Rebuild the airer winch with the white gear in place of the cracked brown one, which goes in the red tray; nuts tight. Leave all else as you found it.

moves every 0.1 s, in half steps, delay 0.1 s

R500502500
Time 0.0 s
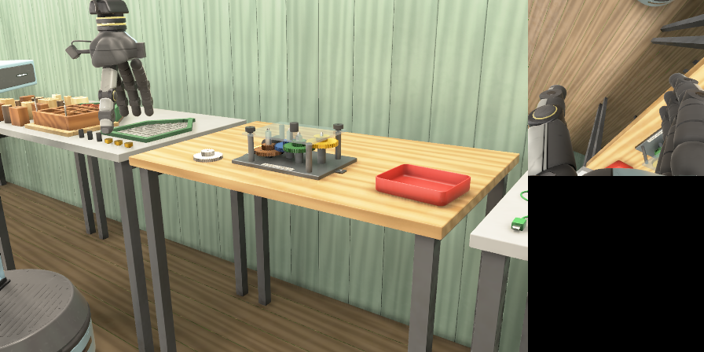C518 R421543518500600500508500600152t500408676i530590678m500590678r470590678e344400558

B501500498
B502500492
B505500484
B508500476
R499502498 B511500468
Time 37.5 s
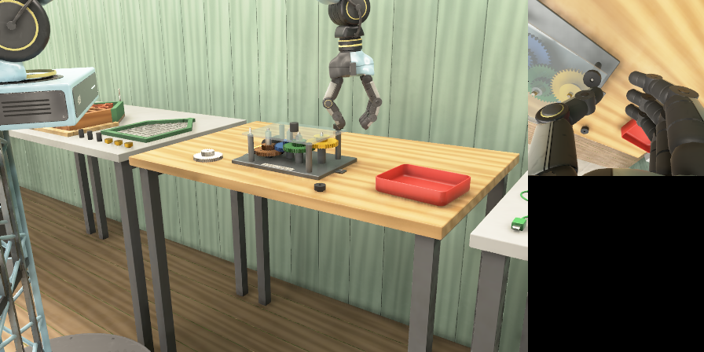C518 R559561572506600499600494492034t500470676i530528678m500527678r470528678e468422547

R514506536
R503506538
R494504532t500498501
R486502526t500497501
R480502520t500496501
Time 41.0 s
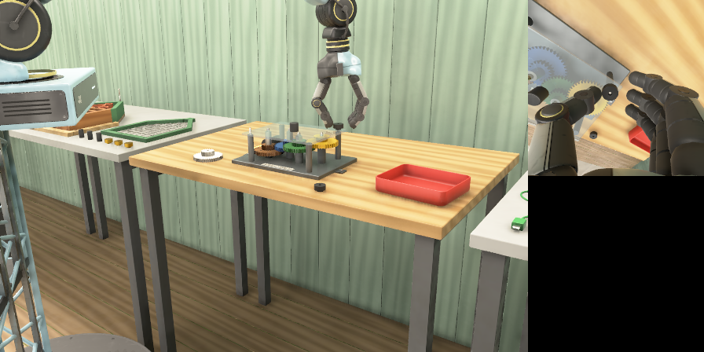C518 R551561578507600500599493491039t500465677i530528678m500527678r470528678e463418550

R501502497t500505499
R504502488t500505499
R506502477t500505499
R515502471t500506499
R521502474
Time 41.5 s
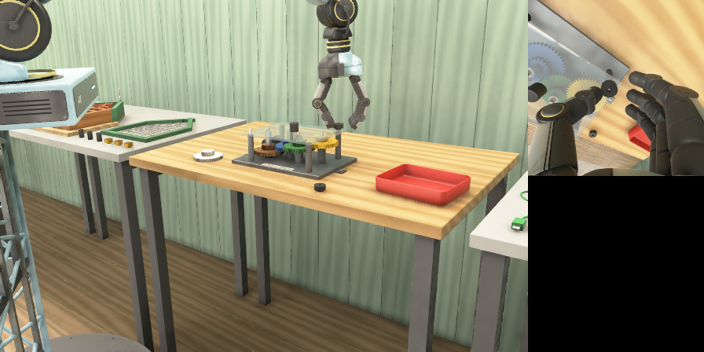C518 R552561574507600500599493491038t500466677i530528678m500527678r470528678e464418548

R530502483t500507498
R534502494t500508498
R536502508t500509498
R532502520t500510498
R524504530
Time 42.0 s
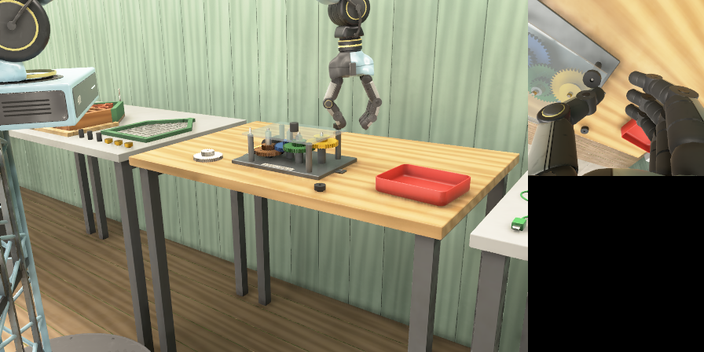C518 R559561572506600499599494492032t500472675i530528678m500527678r470528678e467421547

R514504534
R503502531t500499500
R497502528t500496501
R487502525t500495501
R478502521t500494501
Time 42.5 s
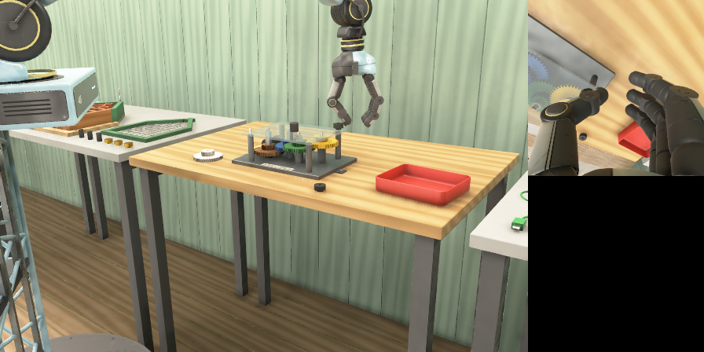C518 R561561580507600499599493492029t500475675i530528678m500527678r470528678e468424550

R471502514t500493502
R466502506t500491502
R469502492t500491502
R470504483t500491502
R478504474t500492502
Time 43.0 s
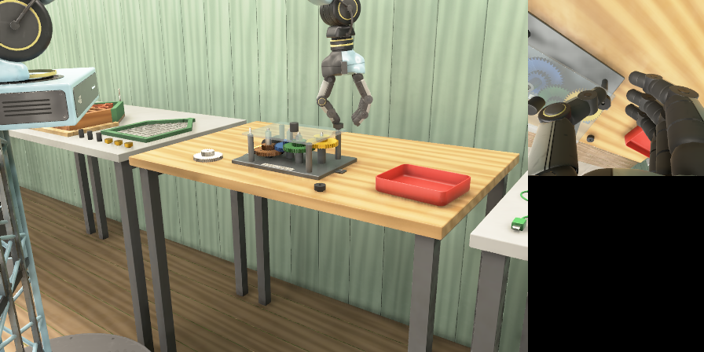C518 R553561582507600500599493491034t500470675i530528678m500527678r470528678e464420552

R485504469t500494502
R494504466t500497501
R506502468
R513502472t500503499
R521502477t500505499
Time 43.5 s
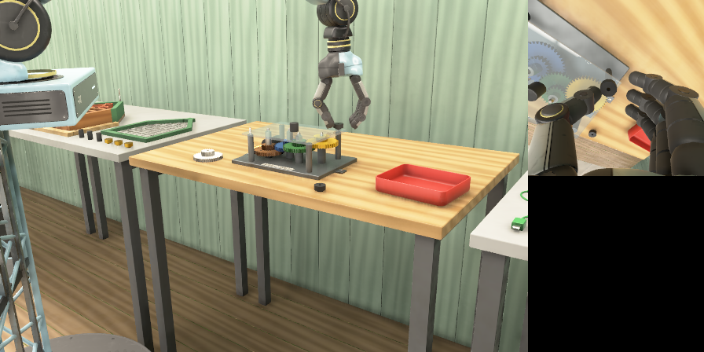C518 R552561574507600500599493491040t500463677i530528678m500527678r470528678e464418548

R528502484t500507499
R532502494t500508499
R533500507t500509498
R531502518t500511498
R525504531t500510498
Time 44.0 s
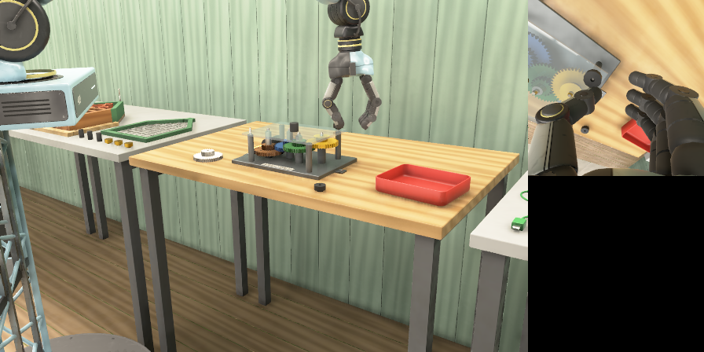C518 R559560572506600499599494492034t500470676i530528678m500527678r470528678e468422547

R514506536t500506499
R504502536
R496502531t500499500
R487502528t500496501
R480500520t500495501
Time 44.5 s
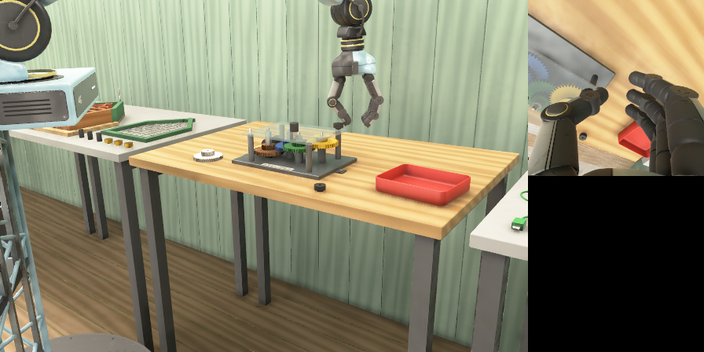C518 R560561580507600499599493492028t500476675i530528678m500527678r470528678e468424551

R473500513t500493501
R467502504t500492502
R467502493t500491502
R470504483t500491502
R477504475t500491502
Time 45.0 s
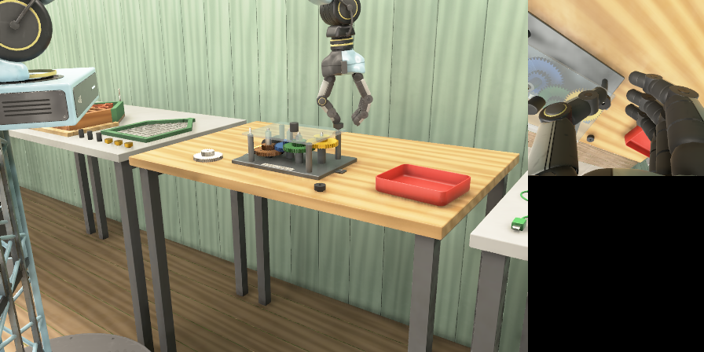C518 R553560582507600500599493491033t500471675i530528678m500527678r470528678e464420552

R483504470
R493504478
R499502491t500499500
Rt500503499
Rt500505499
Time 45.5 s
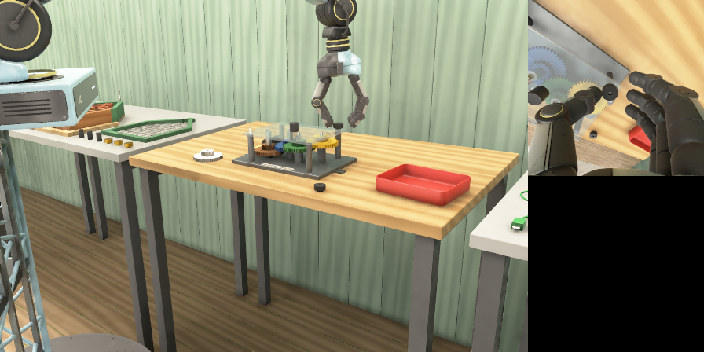C518 R551561578507600500599493491039t500465677i530528678m500527678r470528678e463418550

R501500497
R504502488
R506502477t500504499
R515502471
R523502473t500505499
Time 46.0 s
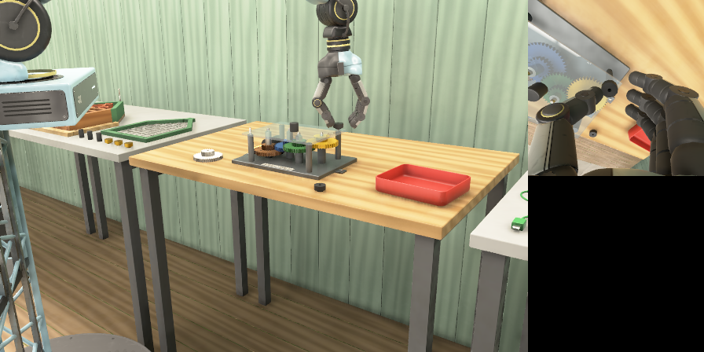C518 R552560574507600500599493491037t500467676i530528678m500527678r470528678e464418548

R530504483t500506499
R534504494t500507499
R533504507t500508499
R532504520
R524506530t500506499
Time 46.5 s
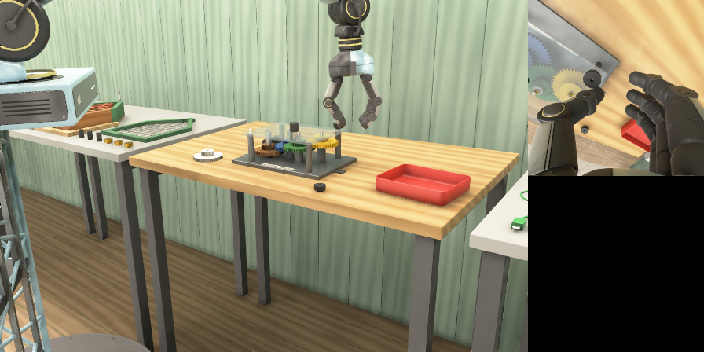C518 R559560572506600499599494492031t500473675i530528678m500527678r470528678e468422547

R516506535
R504504533t500500501
R495502529t500497501
R486502526t500496501
R478502521t500494501
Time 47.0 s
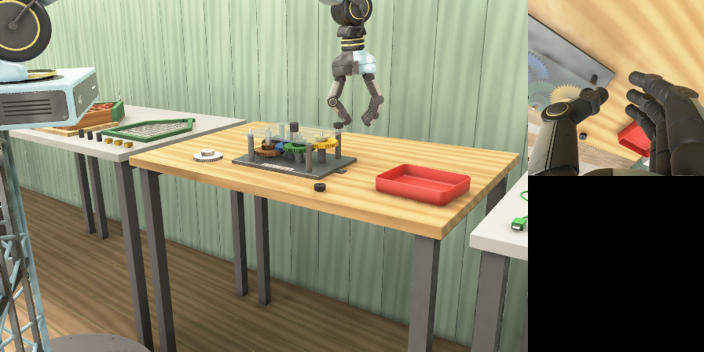C518 R560561580507600499599493492028t500476675i530528678m500527678r470528678e468424551

R473502513t500493501
R467502504t500491501
R467502493t500490502
R468504483t500490502
R467504474t500492502
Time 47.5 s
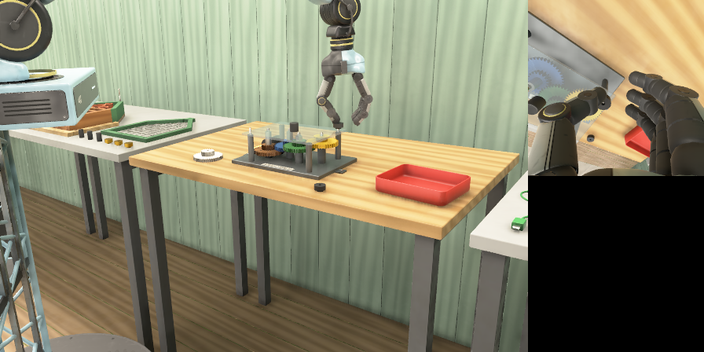C518 R553560581507600500599493491034t500470676i530528678m500527678r470528678e464420552

R464504473
R475500483t500500501
R490500495t500503499
Rt500504499
Rt500504499
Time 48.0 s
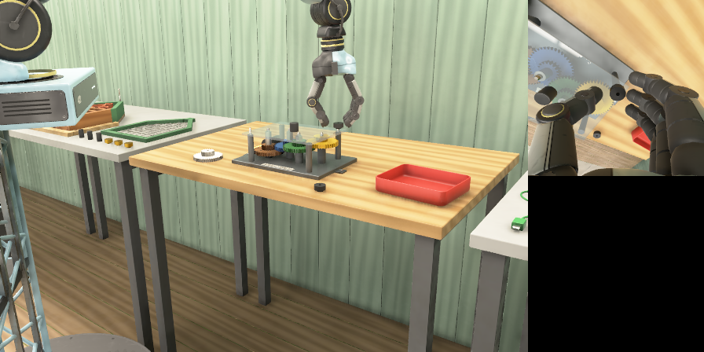C518 R548561578507600500599493491036t500468676i530528678m500527678r470528678e461416550

hold
hold
R503508498499500503500t500502500i500499500m500499500r500497500
R505512497500500507500t500505500i500495500m500495500r500494500
Rt500508500i500492500m500492500
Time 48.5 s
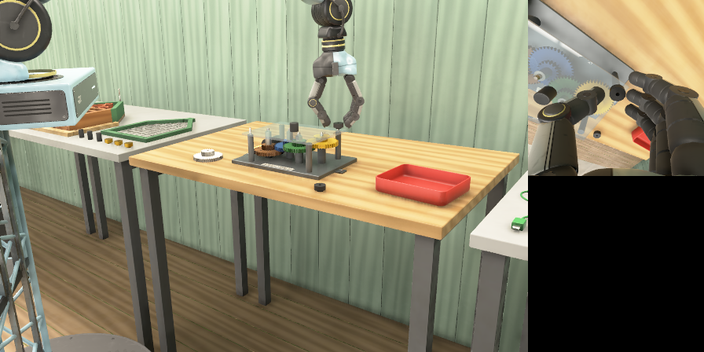C518 R548561578505600499600495491032t500471676i530526678m500526678r470526678e463418550

R503506501t500505500i500491500m500495500r500494500
R498502501500498500500t500505500i500496500m500495500r500494500
R500502500t500501500m500499500r500498500
Rt500505499m500496499r500498499
Rt500509497i500497499m500494498r500497498
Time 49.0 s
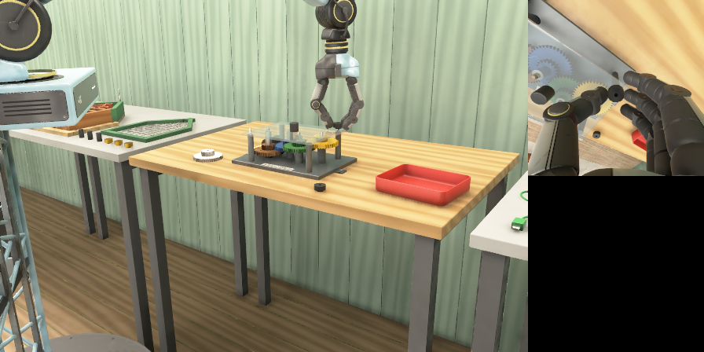C518 R549562577503600499600496492023t500476676i530520678m500522679r470519678e464419549

Rt500513495i500495498m500492497r500495498
R500502500500506500500t500511495
R500502500502538503500t500511496i500496499m500489497r500496499
R503502501502574506500
R503502501502594506500
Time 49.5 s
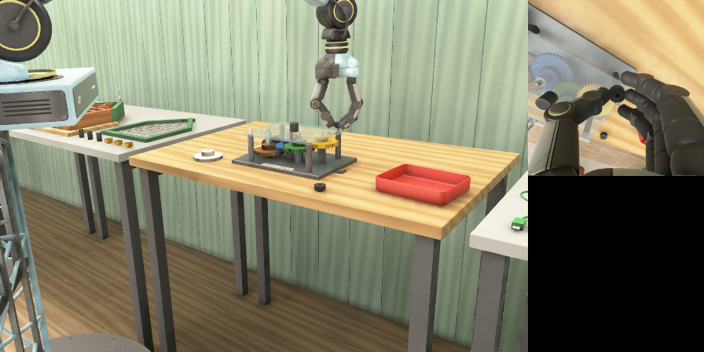C518 R549562578501600500595499467021t500480675i530514676m500524679r470514676e463420552

R503502501501586502500t500509497
R502504499500522500500m500488496
R502502499500450500500
R501502497500410500500
R501502497500400500500
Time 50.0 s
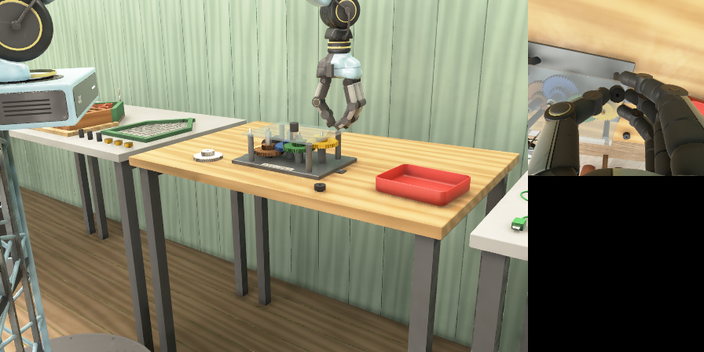C518 R549562578500600500594500466021t500479675i530514676m500523679r470513676e464420552

R500502500500402500500
R502502499500406500500
R501500497501410502500
R502500499501410502500
R502500499503410501500
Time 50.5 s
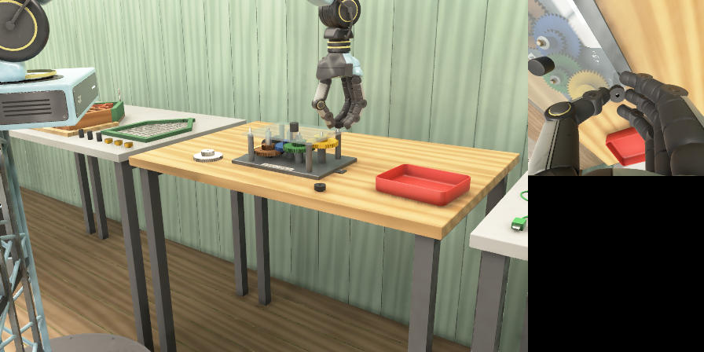C518 R549562577500600499589500546021t500479675i530513676m500523679r470513676e468420542

R500500500502416499500
R500498500500446500500
R500498500500478500500
R500496500
R500492500
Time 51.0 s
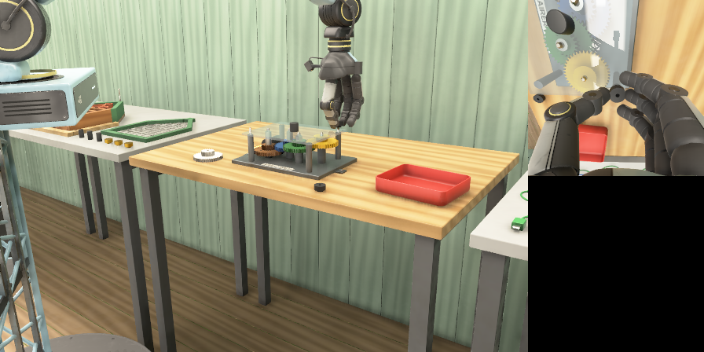C518 R549561577500600500563500578021t500479675i530513676m500523679r470513676e470419536

R500488500
R500486500t500509497m500487496
R500482500
R499474503
R497462509
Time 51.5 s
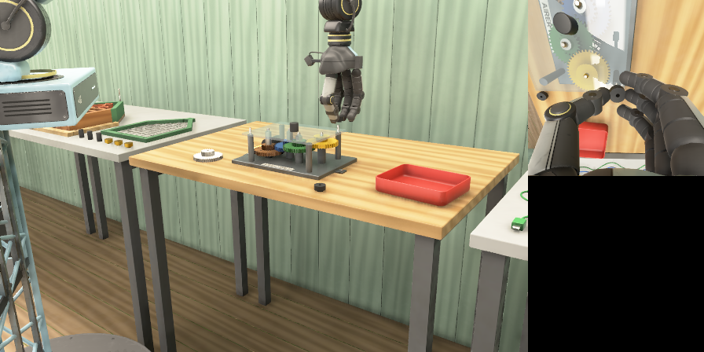C518 R549556577500600500563500578021t500480675i530513676m500524679r470513676e468417535

R493454519
R484456539
R477470557
R473498572
R473522579
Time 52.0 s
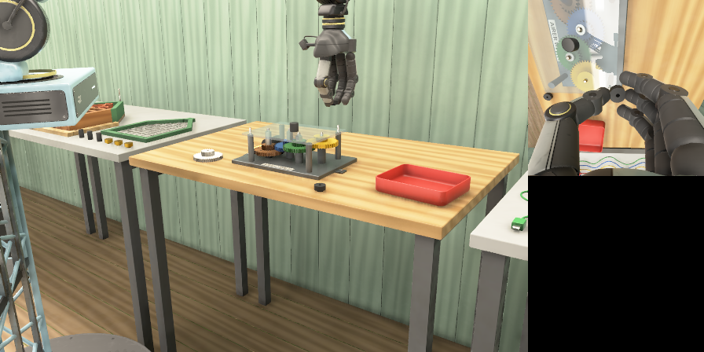C518 R545548588500600500563500578021t500480675i530513676m500524679r470513676e464414540

R469540589
R465546594
R463546598m500486495
R465546597
R465544597
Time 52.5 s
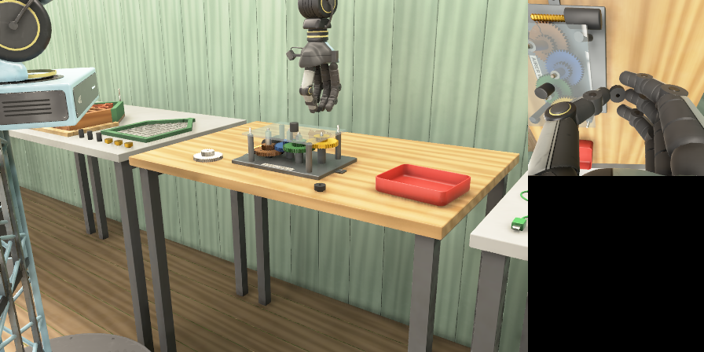C518 R536558612500600500563500577021t500480675i530513676m500524679r470513676e464422555

R465546597
R465544597
R465546597
R465546597
R465546594500502500500
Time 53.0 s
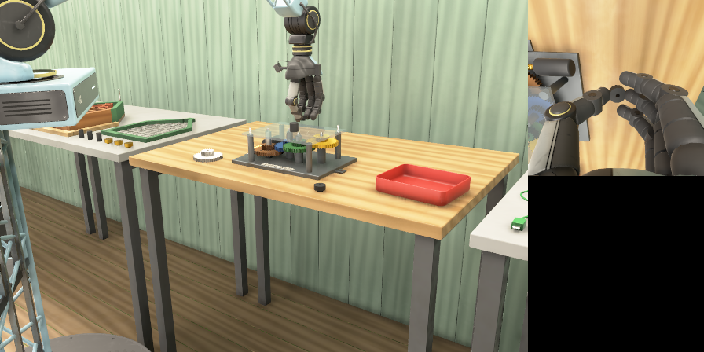C518 R527569637500600500563500577021t500480675i530513676m500523679r470513676e462433571

R470544586
R473546572
R481554548
R490560525
R498552508
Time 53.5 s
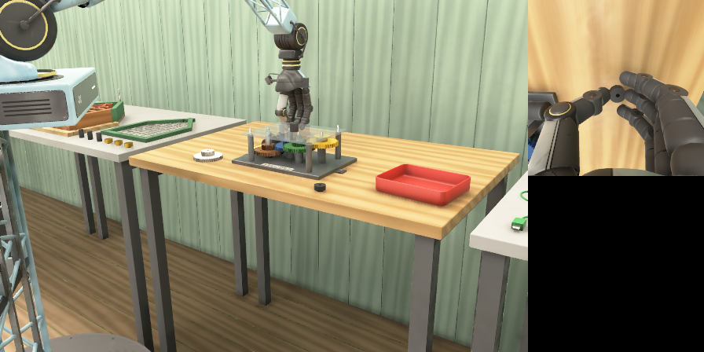C518 R522580653500600499564501577021t500480675i530513676m500523679r470513676e460444581

R499536503
R500518500
Rt500508498m500485495
Rm500487496
R499504498
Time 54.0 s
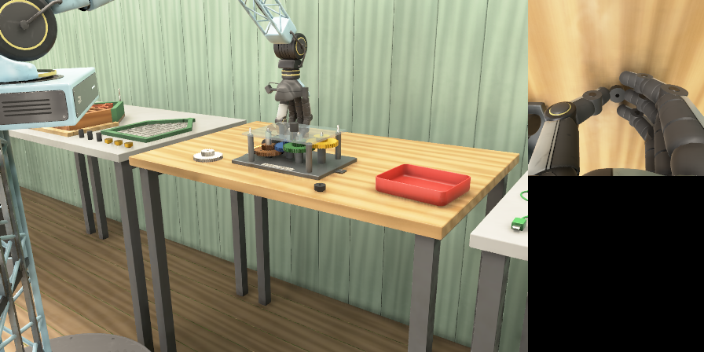C518 R521586654500600500564500577021t500479675i530513676m500523678r470513676e462449583

Rt500507498m500490497
R499502498t500502499m500496499
Rt500499500m500501500
R500502500500498500500i500501500r500501500
Rt500499500i500502500m500501500r500502500
Rm500501500
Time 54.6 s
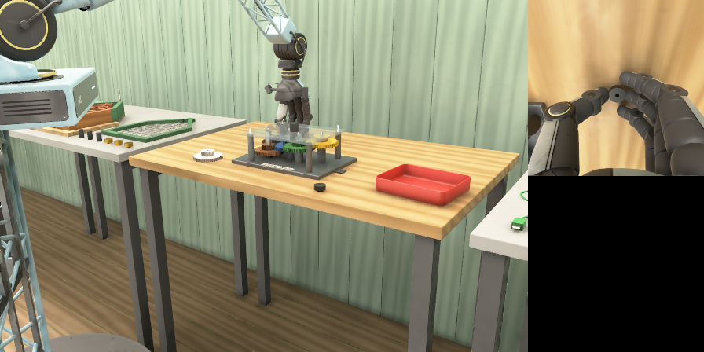C518 R521586653500600500564500577023t500477676i530514676m500524678r470513676e461449583

Rt500497500i500504500m500503500r500504500
Rt500492500i500510501m500507500r500510501
R500498500t500488500i500513502m500511500r500513502
R499484498503500498500t500488500i500512502m500511500r500512502
R500466496507500496500t500494500m500505500
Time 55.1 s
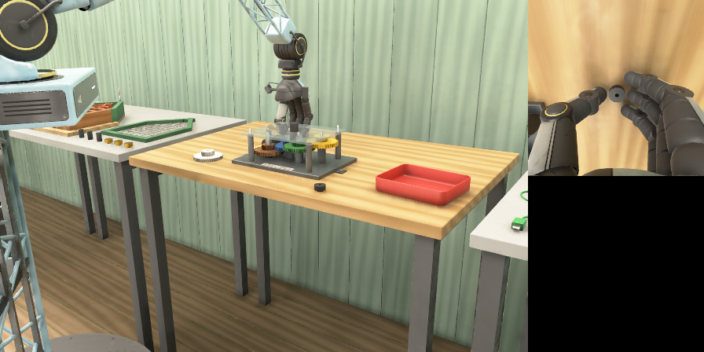C518 R521586654500600500563500577040t500469676i530525677m500532678r470524677e461448583

R500446486507502493500t500499500m500499500
R500436471506506494500t500502500m500495500r500502500
R499440446503510498500i500501500
R498450423500514500500
R498456404498518501500
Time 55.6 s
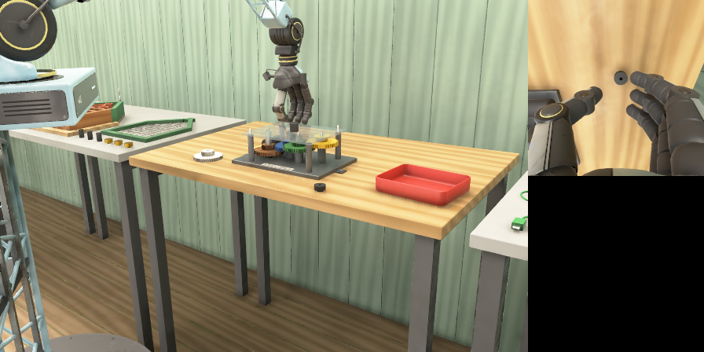C518 R521572646505600505567493574042t500467676i530530678m500532678r470530678e457431574

R497454400500520500500
R498452394501522502500
R499452391499522503500
R499456391498522501500
R497458392498520501500
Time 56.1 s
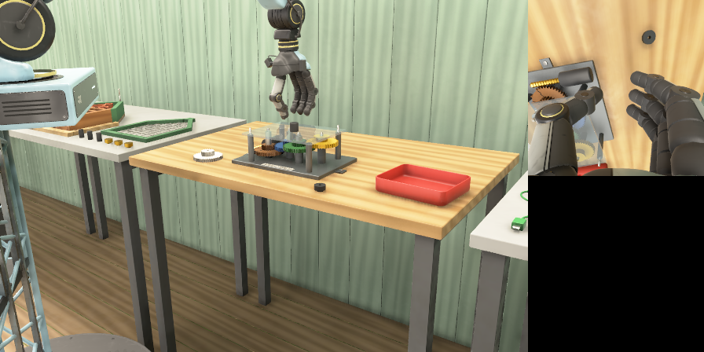C518 R521560619505600504579493561041t500467676i530530678m500531678r470530678e452413559

R497458392498520501500
R500458393498522501500
R499462398498520501500
R498470408498518501500
R498496416498516501500
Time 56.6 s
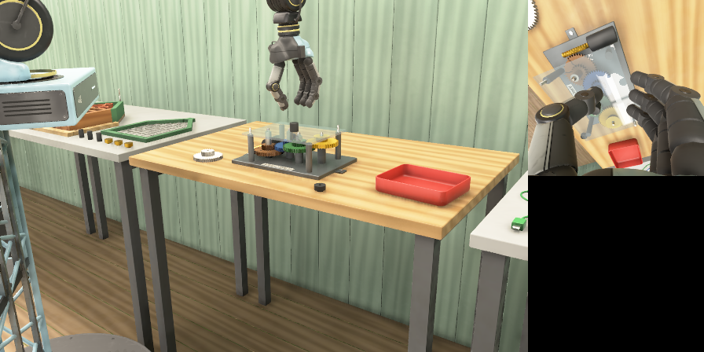C518 R520549593506600503589493545041t500467676i530530678m500531678r470530678e446400544

R498522427498514501500
R500550448498510501500
R500562471498506501500
R500560488
R501544497
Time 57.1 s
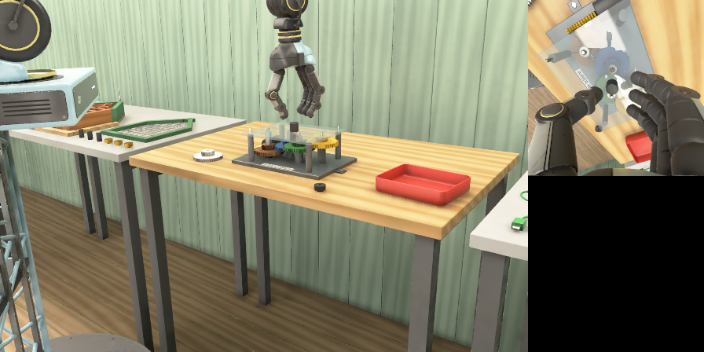C518 R520558579506600502593494537041t500467676i530530678m500531678r470530678e450403543

R500522500
hold
hold
hold
hold
R500504500
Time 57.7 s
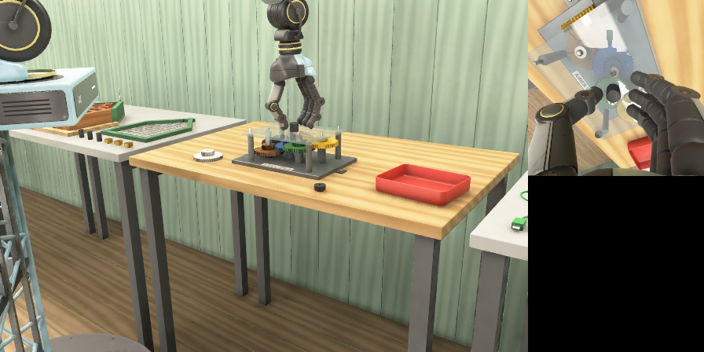C518 R520562579506600502593494537041t500467676i530530678m500531678r470530678e452404544

hold
R502504499
hold
hold
hold
Rt500508500m500490500
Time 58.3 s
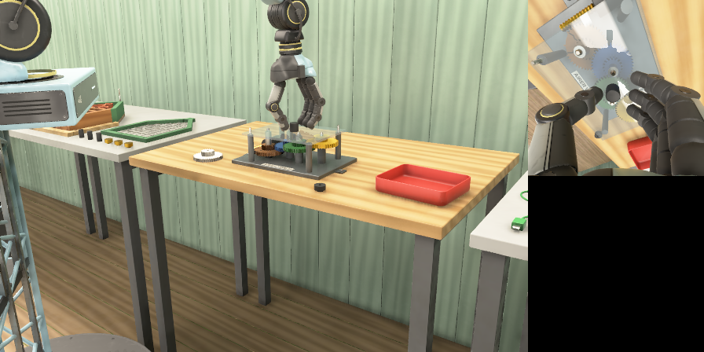C518 R520562579506600502593494537041t500467676i530530678m500531678r470530678e452404544

hold
Rm500490500
Rt500504500m500489499
Rt500505500m500489498
Rt500507499m500488497
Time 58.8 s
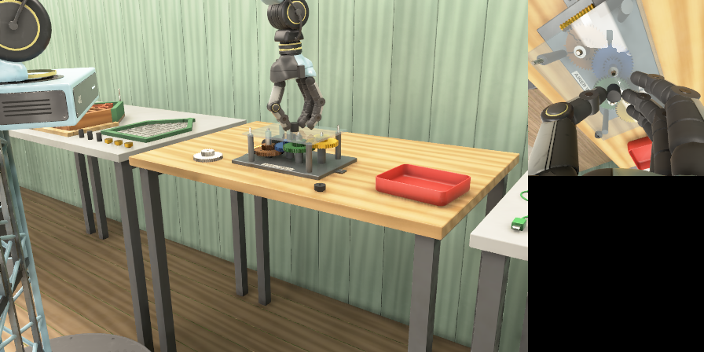C518 R520562579506600502593494537020t500474676i530530678m500517678r470530678e452404544

Rt500508499m500488497
Rt500508498m500488496
Rt500509497
Rt500509496
Rt500510495
Rt500510494
hold
R500498500502500496500
R497494499503500493500
R497490499503500491500
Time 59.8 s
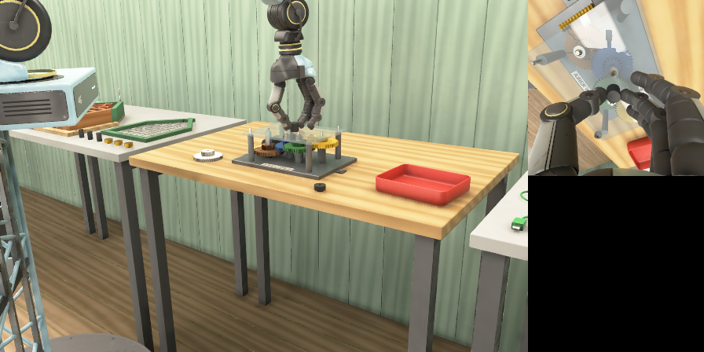C518 R520562579508600503593492537018t500475675i530530678m500516678r470530678e451403543

R497490499505500492500
R500484500503500493500
R502478499
R500466500
R501458502
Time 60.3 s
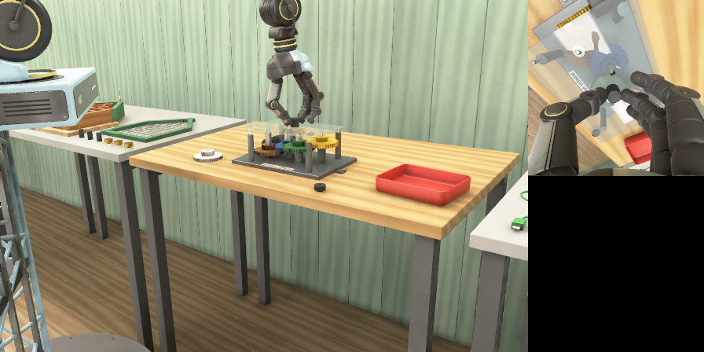C518 R520557579513599505592486537018t500475674i530530678m500517679r470530678e447400542

R508444509
R517440522
R532456542
R544478557
R555504571
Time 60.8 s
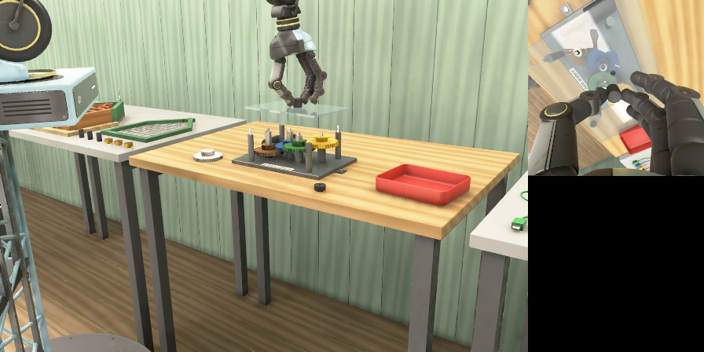C518 R525545585513599505592486537018t500476674i530530678m500517679r470530678e444398543

R563518579
R567528585502502499500
R567528590
R566528588
R564528585
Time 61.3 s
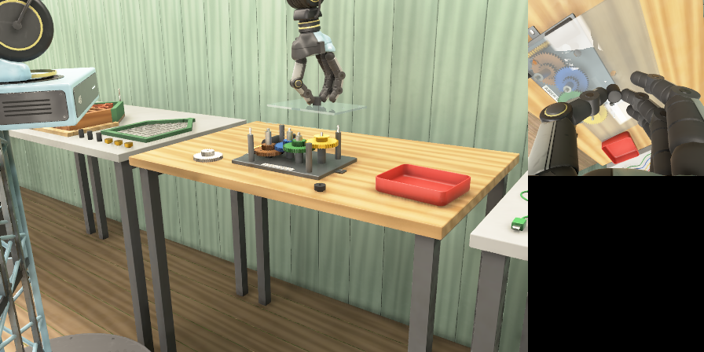C518 R541550606512599505592487536018t500476674i530530678m500517679r470530678e456414556

R558534572
R548542560
R532560542
R520576528
R513588516
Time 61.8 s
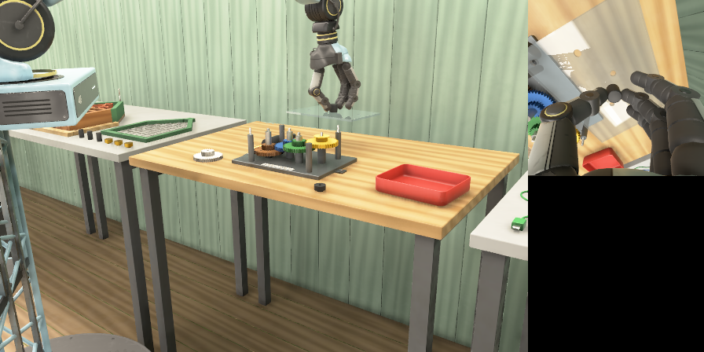C518 R553559621512599505592487536018t500476674i530530678m500517679r470530678e463429564

R509590511
R506580506
R503568501
R500546500
R499530498
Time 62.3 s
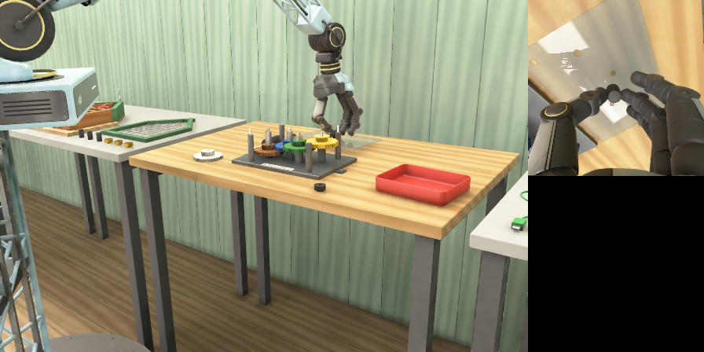C518 R555581624513599505592486536018t500476674i530530678m500517679r470530678e470444569

R499514498
hold
hold
hold
R500504500498500504500t500500501m500494498
R500502500497500507500t500501500m500499500
